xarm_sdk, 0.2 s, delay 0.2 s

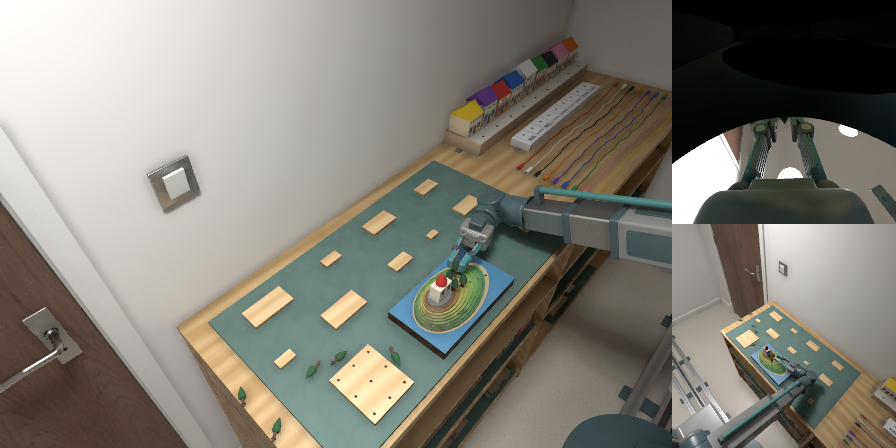R 580 211 935, -20 98 2, -98 -21 1, 15. Base. Camera 247 843 1696, 56 -48 -68, -69 -72 -7
arm.set_servo_cartesian([580.2, 211.3, 935.4, 17.2, 88.9, 119.0])
arm.set_gripper_position(129)
base.move(0.0, 0.0, 0.0)

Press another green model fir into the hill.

arm.set_servo_cartesian([579.4, 209.9, 928.2, 21.1, 89.3, 123.2])
arm.set_gripper_position(4)
